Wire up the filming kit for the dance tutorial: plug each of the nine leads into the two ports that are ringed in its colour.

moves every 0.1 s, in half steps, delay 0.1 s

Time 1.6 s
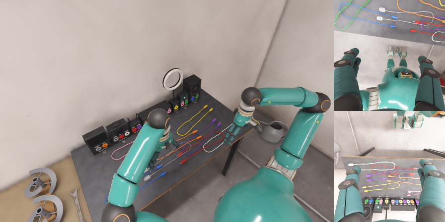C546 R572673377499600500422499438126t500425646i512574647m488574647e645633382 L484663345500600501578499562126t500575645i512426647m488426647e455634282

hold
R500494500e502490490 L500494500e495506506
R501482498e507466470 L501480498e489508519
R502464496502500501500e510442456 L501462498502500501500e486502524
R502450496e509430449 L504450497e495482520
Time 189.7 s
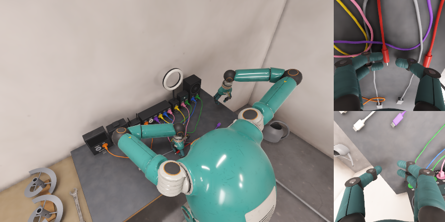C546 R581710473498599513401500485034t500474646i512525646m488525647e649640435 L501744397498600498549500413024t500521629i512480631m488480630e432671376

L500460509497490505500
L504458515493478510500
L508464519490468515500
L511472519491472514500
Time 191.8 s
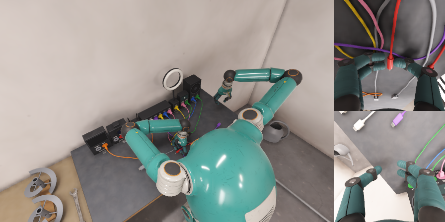C546 R581710473498599513401500485034t500474646i512525646m488525647e649640435 L503746401486599490560501420014t500516629i512485630m488485630e442671385

Lt500497500i500504501m500505500
Lt500501501i500499501m500505500
Lt500497498i500502499m500503498
Lt500496498i500503499m500504498
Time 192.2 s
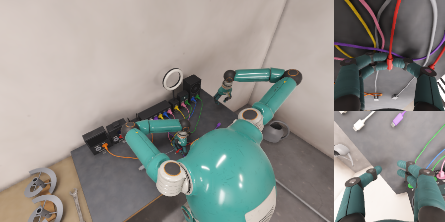C546 R581710473498599513401500485034t500474646i512525646m488525647e649640435 L503746402486599491560501420009t500514630i512487630m488490631e442671385

Li500504499
Lt500496498m500504498
Lt500495498i500503500
L501500498t500495497m500505497
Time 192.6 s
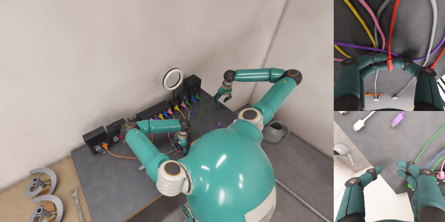C546 R581710473498599513401500485034t500474646i512525646m488525647e649640435 L503747402486599490560501420007t500514629i512489629m488490631e442671385

L499484497t500494497i500504499m500506497
L494462499498504499500m500507497
L480444506498514499500t500493496i500505498
L461436512497530501500
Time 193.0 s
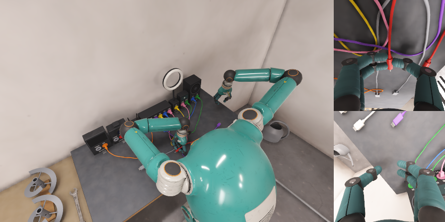C546 R581710473498599513401500485034t500474646i512525646m488525647e649640435 L502741402486599490558500419006t500513629i512489629m488490631e441669384

L438438519499550502500t500492496i500506498m500508496
L420448524499564502500t500491495m500509495
L413466525497572501500e452460446
L410486526497576501500t500490494i500507496m500510495e456472444
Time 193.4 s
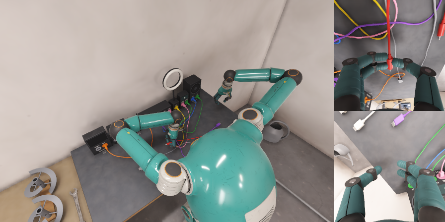C546 R581710473498599513401500485034t500474646i512525646m488525647e649640435 L487729406482598496523500403006t500513629i512489630m488490631e433658377

L412498527499578502500
L413502525501578503500t500489493m500511494
L413502525501578503500i500508496
L410502526502578501500t500488492i500508495
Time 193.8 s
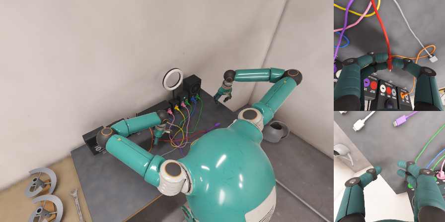C546 R581710473498599513401500485034t500474646i512525646m488525647e649640435 L467728412481598507466500406006t500513629i512489630m488490631e423654364

L405506528502576501500i500509495m500512493e466492426
L404512530502572501500t500487492
L415518530502560501500m500513493
L431522529502542501500t500486491i500510494m500513492
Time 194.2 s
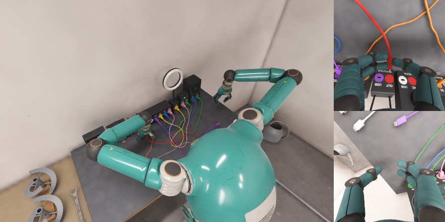C546 R581710473498599513401500485034t500474646i512525646m488525647e649640435 L446730418486597517422500437006t500513629i512490630m488490631e416653348

L454518527500524500500
L476512522500510500500
L491508514
L497504507
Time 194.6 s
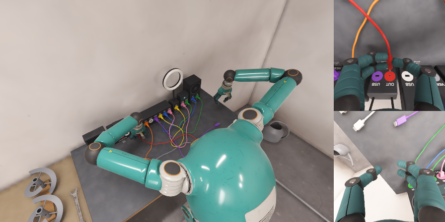C546 R581710473498599513401500485034t500474646i512525646m488525647e649640435 L437733423489597520413500450006t500513630i512489630m488490631e414656346

hold
hold
hold
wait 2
L492500512500502500500
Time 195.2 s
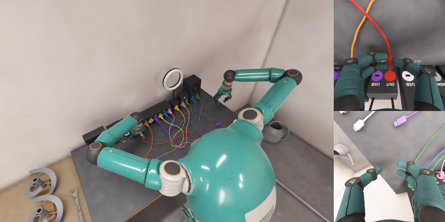C546 R581710473498599513401500485034t500474646i512525646m488525647e649640435 L437733424489597520413500450006t500513630i512489630m488490631e415656346

L484502525498502499500
L482504529496502498500
L485504526
L489508519
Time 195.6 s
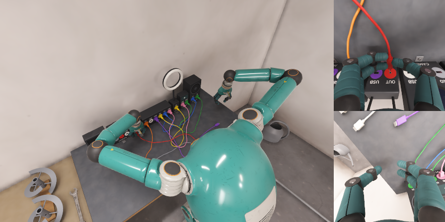C546 R581710473498599513401500485034t500474646i512525646m488525647e649640435 L434734429490598518413500451006t500513630i512489630m488490631e415658349

L492512512
L493510510
L493506510
L493502510e505494509
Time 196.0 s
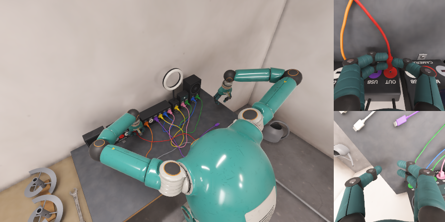C546 R581710473498599513401500485034t500474646i512525646m488525647e649640435 L432736432489598518413500451006t500513630i512489630m488490631e416659352

L496502509e504492506
L496500509e503502508
L493500510t500486490i500511493m500514492e502504505
L492498512t500483488i500513492m500516490
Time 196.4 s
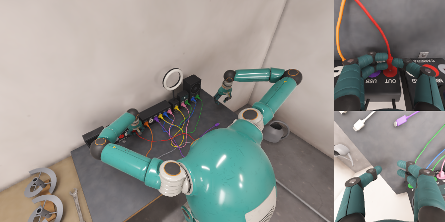C546 R581710473498599513401500485034t500474646i512525646m488525647e649640435 L431736433490598518413500451005t500513629i512490630m488490631e417659353

L491494514t500481487i500514492m500517490
Lt500480486i500515491m500518489
L497496507
Lm500519488
hold
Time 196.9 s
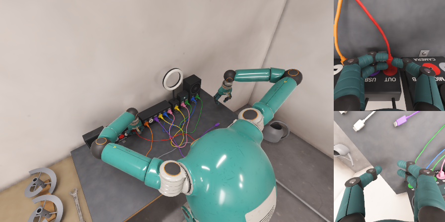C546 R581710473498599514401500485034t500474646i512525646m488525647e649640435 L430736434490598518413500451005t500512630i512490630m488490632e417659354

hold
L495496511
L492496516t500478483i500517489m500521486
L489496519
L488496521
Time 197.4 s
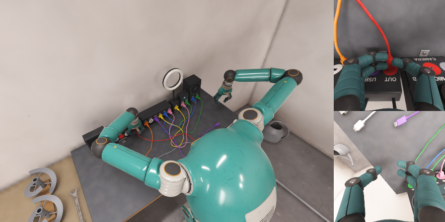C546 R581710473498599514401500485034t500474646i512525646m488525647e649640435 L430736435490598517413500451005t500512630i512490630m488491631e418659355

L489496519
hold
L495496511
L497496507
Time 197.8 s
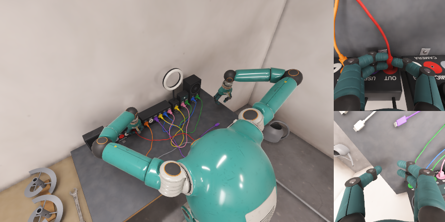C546 R581710473498599514401500485034t500474646i512525646m488525647e649640435 L429736435490598518413499452004t500512630i512490630m488491631e418660355

L497496505
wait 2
L500498504t500480485i500515490m500519488
L501498503t500490492i500506495m500508493
L502498501t500502498i500496499m500496498
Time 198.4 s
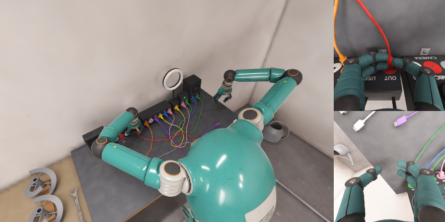C546 R581710473498599514401500485034t500474646i512525646m488525647e649640435 L429736435489598518413500451005t500512630i512490630m488491632e418660355

Lt500507500i500492500m500491499
Lt500508501i500491501m500491500
Lt500507501
Lt500502500i500497500m500497500
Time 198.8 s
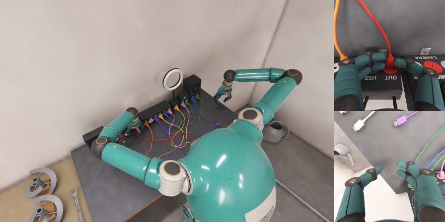C546 R581710473498599513401500485034t500474646i512525646m488525647e649640435 L430736436489598518413500452018t500519630i512483630m488483630e418660355

L502496496
L511478481i500501500
L518458467t500499500m500501500
L516444470495500497500
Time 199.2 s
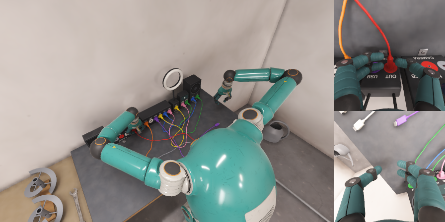C546 R581710473498599513401500485034t500474646i512525646m488525647e649640435 L431733433489598518413500452021t500520629i512482630m488481630e417658353

L510440485489500495500
L510450489489500495500
L510468487493500497500
L507484490
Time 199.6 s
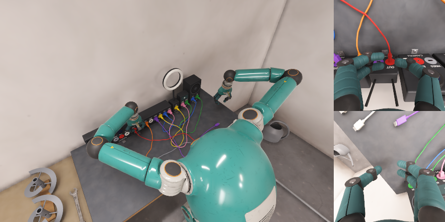C546 R581710473498599513401500485034t500474646i512525646m488525647e649640435 L434722429492599513413499452020t500519629i512482630m488482630e417653351

hold
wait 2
Lt500502502i500498502m500498502
Lt500513511i500486511m500486511
Lt500532518i500466518m500466518
